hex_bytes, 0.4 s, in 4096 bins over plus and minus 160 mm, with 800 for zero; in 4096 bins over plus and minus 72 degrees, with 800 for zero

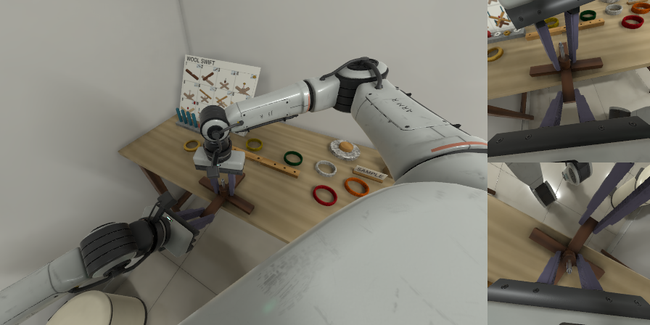R -64 457 304, 0 100 1, -99 -1 16, 41. L -118 472 222, 36 75 56, 84 0 -54, 29. Base. Head -32 47. Camera 492, 0 73 68, 100 0 0

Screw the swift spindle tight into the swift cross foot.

7FB8017FD801808289AE2800800800800800800D5A800800800800800
